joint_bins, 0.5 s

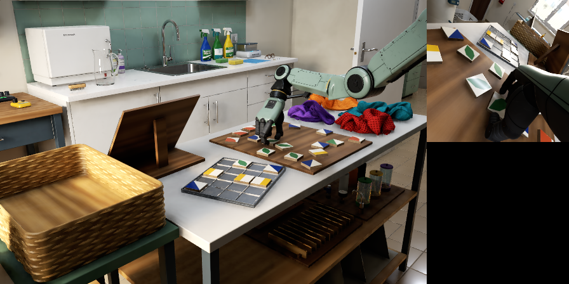R joints -4 41 51 36 -101 -101, 659 151 14, 0 0 -100, -33 94 0, 31, tips 21 21 130, 22 91 132, 8 53 89, -14 48 80. Torso joints 673. Base. Camera -402 1028 488, 82 -48 -32, -51 -86 -2

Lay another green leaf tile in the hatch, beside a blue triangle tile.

128 128 128 128 128 128 57 127 130 128 128 123 127 128 128 128 128 128 128 128 128 128 128
